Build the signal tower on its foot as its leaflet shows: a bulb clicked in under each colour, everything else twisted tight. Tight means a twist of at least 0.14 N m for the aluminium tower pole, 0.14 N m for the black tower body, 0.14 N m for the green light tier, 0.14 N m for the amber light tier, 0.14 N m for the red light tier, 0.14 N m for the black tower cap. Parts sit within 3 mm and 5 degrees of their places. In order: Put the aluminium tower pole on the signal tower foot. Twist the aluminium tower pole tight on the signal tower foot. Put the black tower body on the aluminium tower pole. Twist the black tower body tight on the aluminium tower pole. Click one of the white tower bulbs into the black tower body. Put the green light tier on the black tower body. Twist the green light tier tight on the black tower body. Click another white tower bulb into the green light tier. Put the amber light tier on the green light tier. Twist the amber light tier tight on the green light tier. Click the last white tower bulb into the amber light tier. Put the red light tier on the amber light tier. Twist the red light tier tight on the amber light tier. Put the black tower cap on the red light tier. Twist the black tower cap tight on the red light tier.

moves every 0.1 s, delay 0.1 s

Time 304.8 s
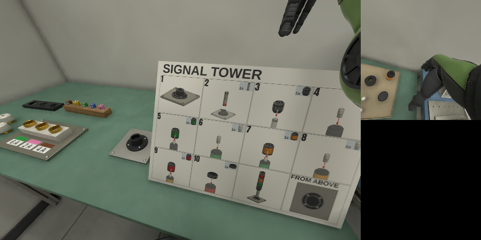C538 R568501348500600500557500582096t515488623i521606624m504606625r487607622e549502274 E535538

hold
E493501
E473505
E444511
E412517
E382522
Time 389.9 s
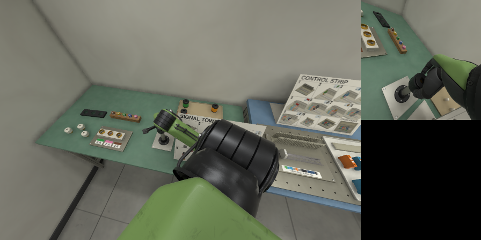C554 R473641341500600500466500594029t515517624i515576626m506545563r490543556e542629295 E448554

Rt500495500i500505500r500499502
Rt495496500i505504500m500500503r500499503
Rt488499500i512500500
R500500500t482505500i518495500m500500502r500500502
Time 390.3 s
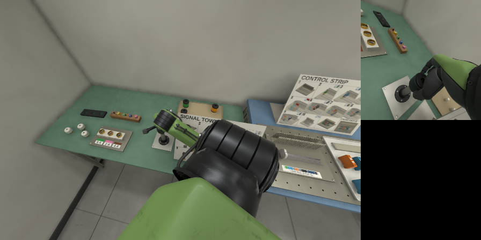C554 R473642340500600500466500594035t510513624i520580626m506545566r490542558e543629295 E448554

Rt482508500i517492500m500500502
Rt490509500i509491500r500500502
Rt501512500i500489499
Rt508515500i493486498m500500501
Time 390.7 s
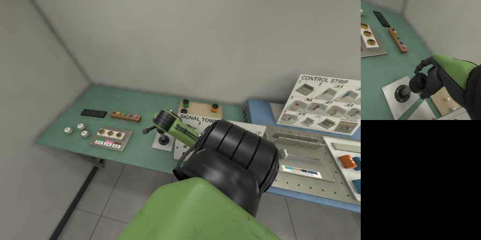C554 R473642341500600500466500594020t494522624i536570626m506545568r490542560e543629295 E448554

Rt512511501i493489498
Ri493490498
Rt512509500i493491498
R500500500t512509499i491491497m500500501
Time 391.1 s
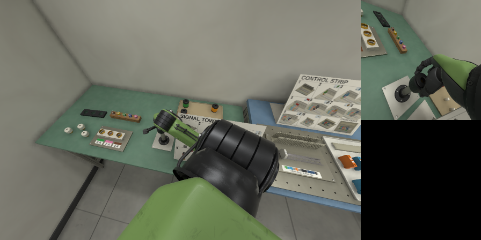C554 R473642341500600500466500594020t498522625i533570626m506545568r490542561e543629295 E448554

Rt514509498i491491497r500500501
Rt515510498i490490497
Rt515511498i490489498
Rt514512498i491488498
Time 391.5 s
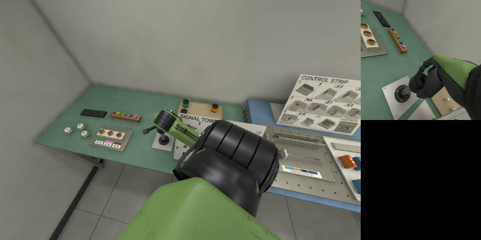C554 R473642341500600500466500594027t508517625i523575626m506545569r490542562e543629295 E448554

Rt512514498i493487498
Rt505500500i494500500
Rt503498500i497502500
Rt501495499i498504500
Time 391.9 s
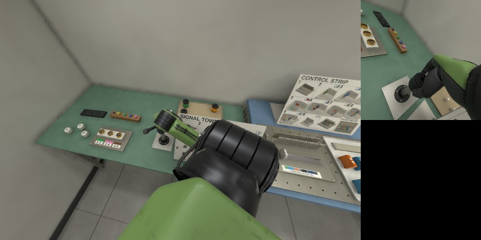C554 R474642341500600500466500594031t517516625i514578626m506545569r490542562e543629295 E448554

Rt498496499i502503499
Rt490498499i510501499
Rt482503500i518497500
Rt478508500i520493500
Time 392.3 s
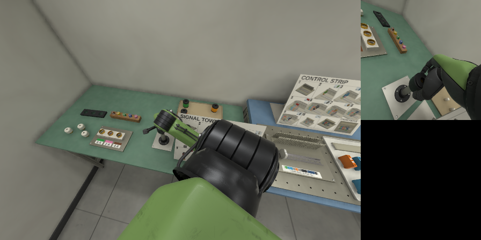C554 R473642341500600500466500594035t508513624i523580625m506545569r490542562e543629295 E448554

Rt485509500i514491500
Rt496512500i504489499
Rt506514500i496487499
Rt509515500i493486498
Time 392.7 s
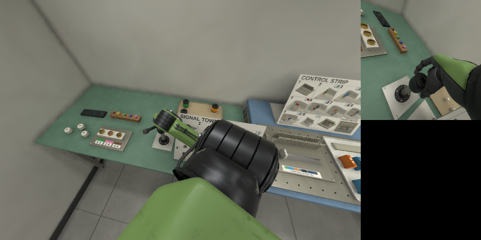C554 R473642341500600500466500594019t495523625i535569625m506545569r490542562e543629295 E448554

Rt511510500i493490498
Rt511509500i492490498
Rt512508500i491491498
Rt513509499i490491497
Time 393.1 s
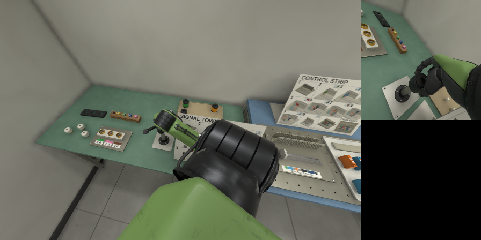C554 R473642341500600500466500594021t499522625i532571626m506545569r490542562e543629295 E448554

Rt515509498i490491497
Rt515511498i490490497
Rt514512497i490489497
Rt513513498i492487498
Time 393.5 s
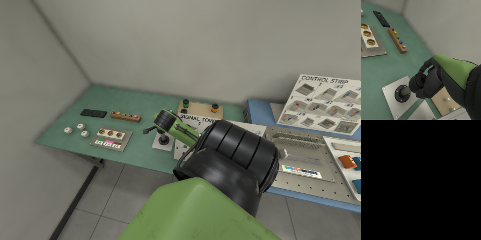C554 R473642341500600500466500594028t509517625i522575626m506545569r490542562e543629295 E448554

Rt510514497
Rt504499499i497501500
Rt501496500i498504500
Rt499496500i499504500
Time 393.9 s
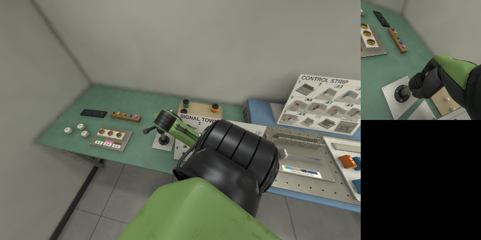C554 R474642341500600500466500594031t518515624i514578626m506545569r490542562e543629295 E448554

Rt493497500i506502500
Rt484501500i515499500
Rt479506500i521494500
Rt481508500i518492500
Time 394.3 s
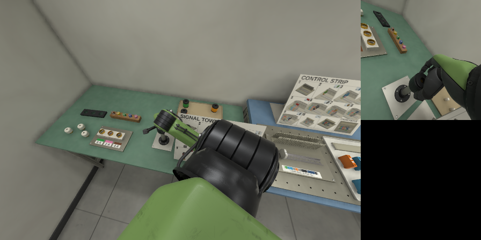C554 R473642341500600500466500594033t504514625i527578626m506545569r490542562e543629295 E448554

Rt491510500i508490500
Rt502513500i498488499
Rt509515500i493486498
Rt512511500i493489497
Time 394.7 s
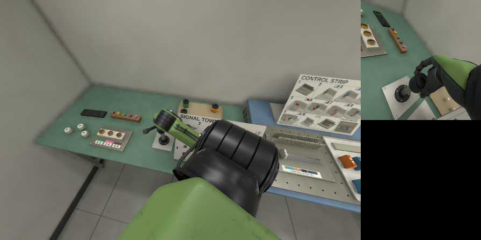C554 R473642341500600500466500594019t495523625i535569626m506545569r490542562e543629295 E448554

hold
Rt512509500i492490498
Rt512509499i491491497
Rt513509498i489491497
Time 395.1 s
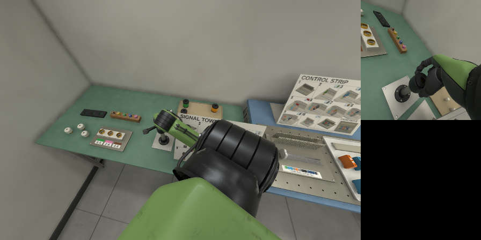C554 R473642341500600500466500594023t501521625i531571626m506545569r490542562e543629295 E448554

Rt514510498i489490497
Rt514512498i489489498
Rt513513498i491488498
Rt511514497i494487498
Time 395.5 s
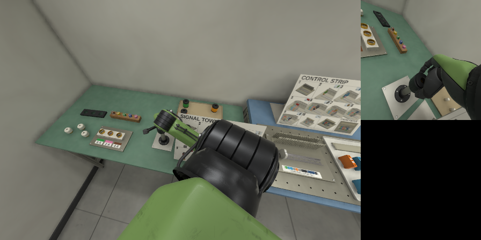C554 R473642341500600500466500594029t513517625i518576626m506545569r490542562e543629295 E448554

Rt505500499i496500499
Rt502497500i498502500
Rt500496500i499504500
Rt496497500i503503500
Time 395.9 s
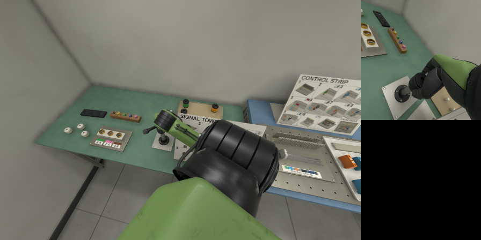C554 R473642341500600500466500594033t518514625i513579626m506545569r490542562e543629295 E448554

Rt488499500i512501500
Rt480504500i519496500
Rt479508500i520492500
Rt487510500i512491500
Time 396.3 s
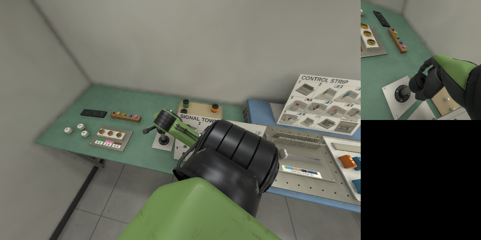C554 R473642341500600500466500594030t499516625i531577626m506545569r490542562e543629295 E448554

Rt498512500i502489499
Rt507514500i495487498
Rt509515499i492487497
Rt511510500i493490498
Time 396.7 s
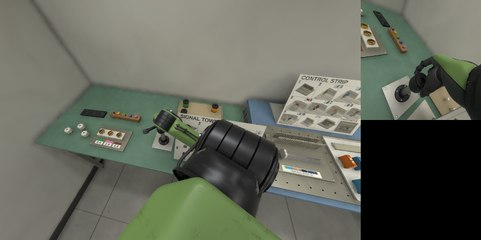C554 R473642340500600500466500594018t496524625i535569625m506545569r490542562e543629295 E448554

Rt511508500i492490498
Rt513508500i492491498
Rt514509499i491491497
Rt515510498i490491497
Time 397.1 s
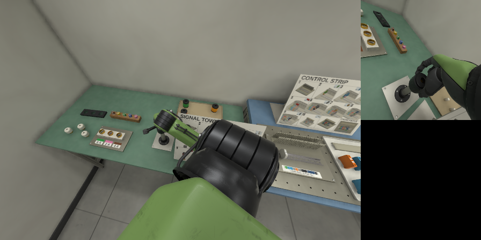C554 R473642341500600500466500594024t501520625i530572626m506545569r490542562e543629295 E448554

Rt515511497i489490497
Rt514512498i490489498
Rt512514498i492487498
Rt509514498i496487498
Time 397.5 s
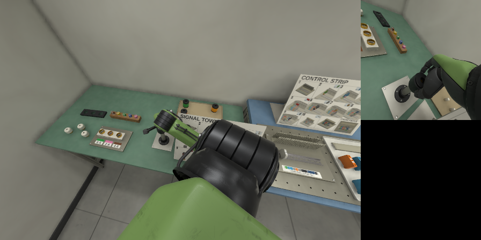C554 R474642341500600500466500594029t515517625i516576626m506545569r490542562e543629295 E448554

Rt503499500i497502500
Rt501496499i499504500
Rt498495499i500504500
Rt492497500i508502500
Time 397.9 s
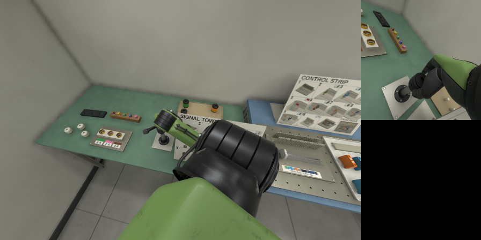C554 R473642341500600500466500594033t518514624i514579626m506545569r490542562e543629295 E448554

Rt483502500i516498500
Rt479507500i521494500
Rt483509500i516492500
Rt493511500i506490499
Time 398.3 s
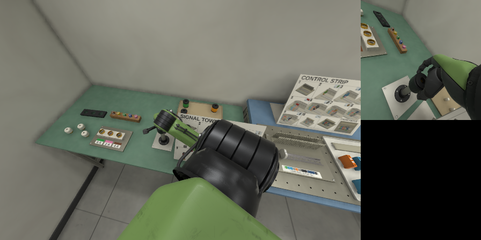C554 R473642341500600500466500594028t496517625i534575626m506545569r490542562e543629295 E448554

Rt504513500i497487498
Rt509515500i493486498
Rt511510500i493489498
Rt511509500i493490498
